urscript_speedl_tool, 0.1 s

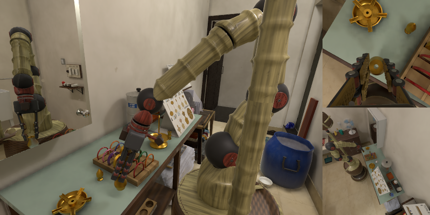R -137 383 479, -38 93 -3, -7 0 100, 26. Base. Camera 501, 1 29 96, 100 -2 0

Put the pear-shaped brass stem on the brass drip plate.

speedl(in_tool([-0.015, 0.199, -0.130, -0.17, 0.01, 0.52]), a=5)
rq_move(223)
set_base([0.000, 0.000, 0.00])
